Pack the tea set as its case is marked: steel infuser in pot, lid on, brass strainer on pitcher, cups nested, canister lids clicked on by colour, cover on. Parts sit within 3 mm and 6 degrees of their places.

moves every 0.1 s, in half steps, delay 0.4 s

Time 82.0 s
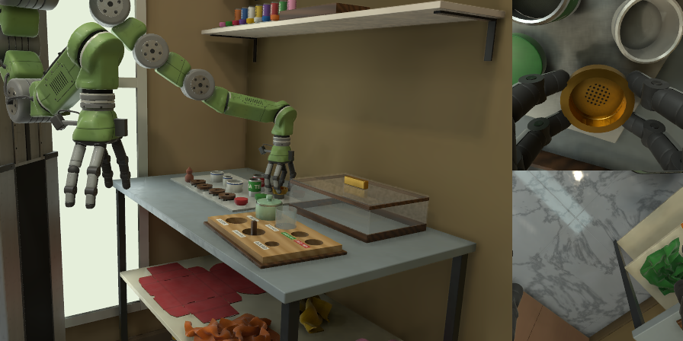C511 R431553470500600500515500599126t518426647i518574647m482574647r482426647e379516520 L524593664500600500561500579042t519529646i518471646m482471646r482528646e454507640

L467440428
L463452411
L464466403
L468474399
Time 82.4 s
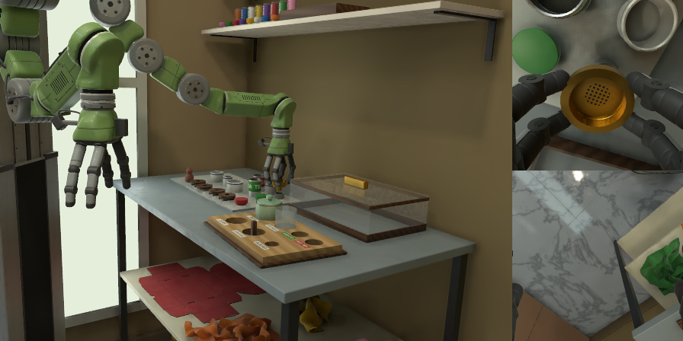C511 R431553470500600500515500599126t518426647i518574647m482574647r482426647e379516520 L523585660500600500561500579042t519529646i518471646m482471646r482528646e450510638

L475478395
L480480394
L487480396
L492480394
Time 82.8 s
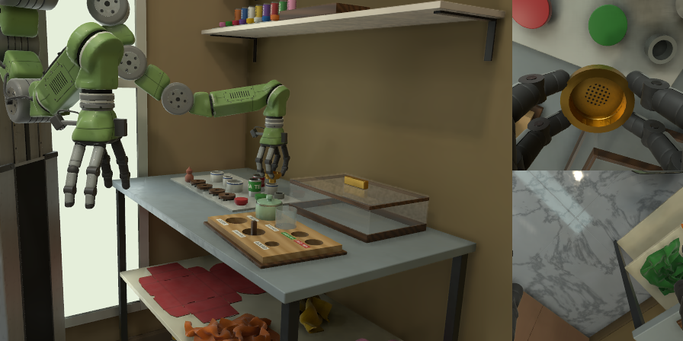C511 R431553469500600500515500599126t518426647i518574647m482574647r482426647e379516520 L516576641501600500561499579042t519529646i518471646m482471646r482528646e440518629

L499478394
L505478395
L512480397
L516484397
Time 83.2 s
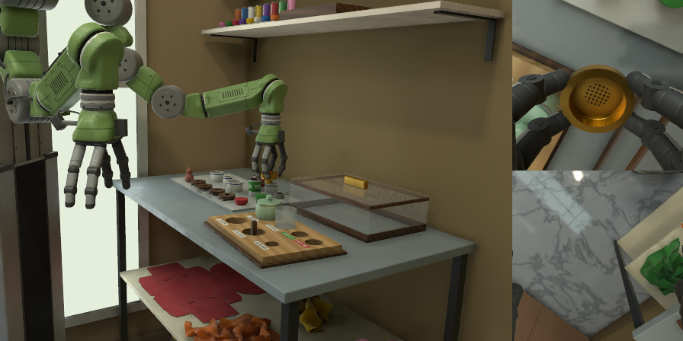C511 R431553469500600500515500599126t518426647i518574647m482574647r482426647e379516520 L513571619500600501561499579042t519529646i518471646m482471646r482528646e436520620

L522488399
L527498399
L529516410
L527532425
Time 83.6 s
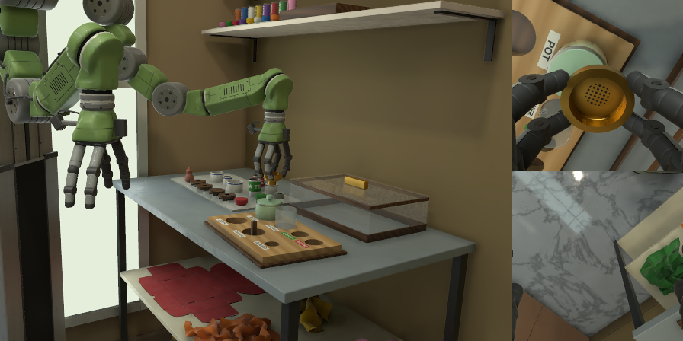C511 R431553469500600500515500599126t518426647i518574647m482574647r482426647e379516520 L515567596500600501561500579042t519529646i518471646m482471646r482528646e440517611

L517538454
L507534481
L501520498
hold
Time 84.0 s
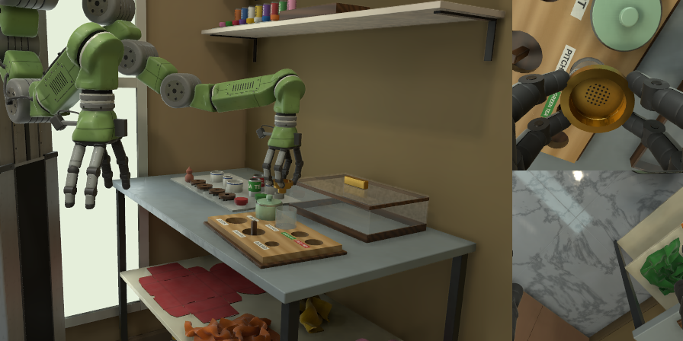C511 R431553469500600500515500599126t518426647i518574647m482574647r482426647e379516520 L522569575499600501561500579042t519529646i518471646m482471646r482528646e448511601

hold
hold
hold
L499500502500498500500
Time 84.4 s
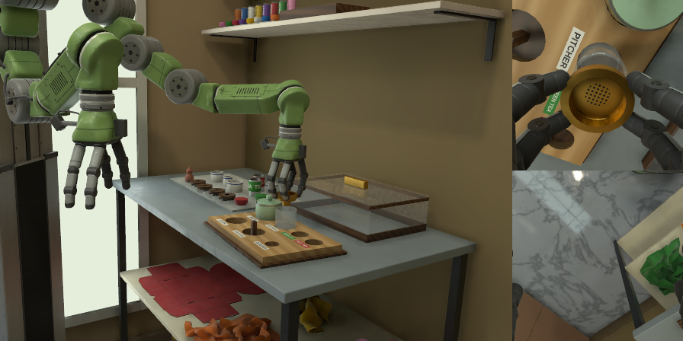C511 R431553469500600500515500599126t518426647i518574647m482574647r482426647e379516520 L524575570500600500561500579042t519529646i518471646m482471646r482528646e452507597

L498502503
L498504503
L500506504
L498506503
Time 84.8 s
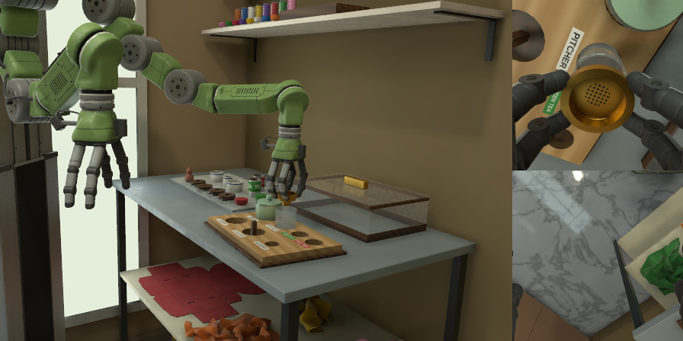C511 R431553469500600500515500599126t518426647i518574647m482574647r482426647e379516520 L524575570500600500561500580042t519529646i518471646m482471646r482528646e452508598

L498506503
L499508502
L499508502
L497508501
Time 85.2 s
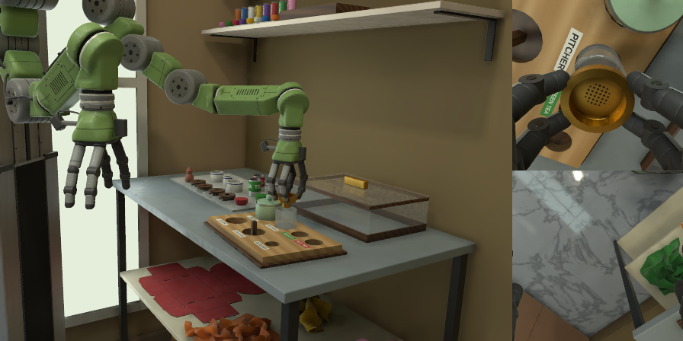C511 R431553469500600500515500599126t518426647i518574647m482574647r482426647e379516520 L524577571500600500560500580042t519529646i518471646m482471646r482528646e452508598

L496508502
L496508502
L496508502
L499508502
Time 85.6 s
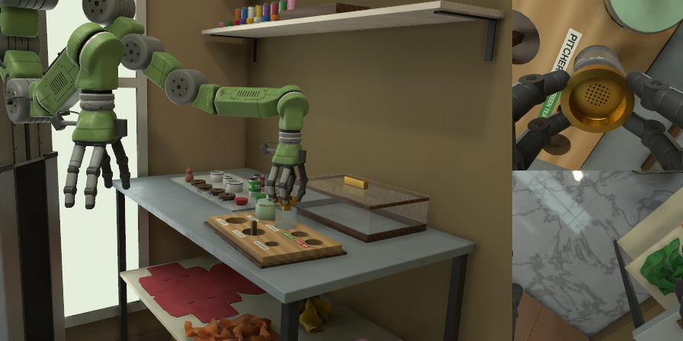C511 R431553469500600500515500599126t518426647i518574647m482574647r482426647e379516520 L524579571500600500560500580042t519529646i518471646m482471646r482528646e452508598

L499508502
L499508502
L497508501
L497506501
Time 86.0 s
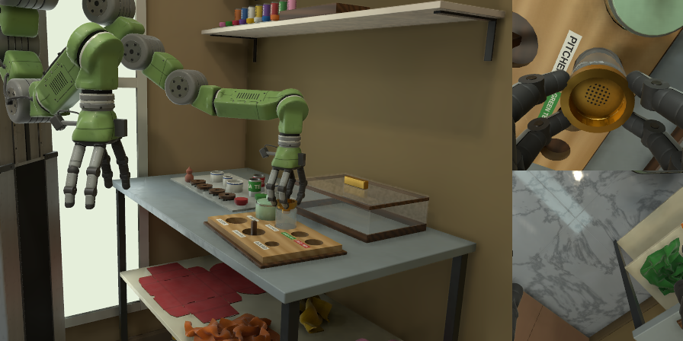C511 R431553469500600500515500599126t518426647i518574647m482574647r482426647e379516520 L524581571500600500560500580042t519529646i518471646m482471646r482528646e452508597

L496504502
L498502503
hold
hold
